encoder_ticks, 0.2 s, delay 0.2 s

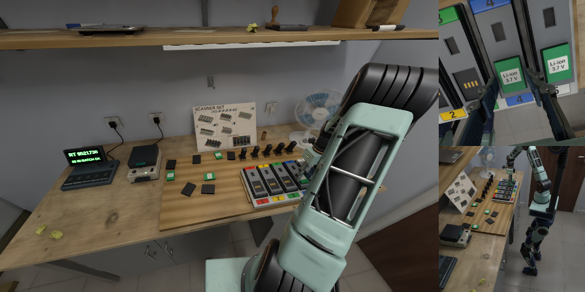R joints 37 36 -2 99 1 45 -48, 427 -321 98, -1 0 -100, 14 -99 0, 51. Torso joints 419. Base. Camera 4 130 703, 74 -4 -67, -5 -100 0
2471,2463,2024,3174,2064,2558,1504,51,419,0,0,2048

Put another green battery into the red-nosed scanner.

2433,2402,2072,3242,2024,2553,1425,56,419,0,0,2048
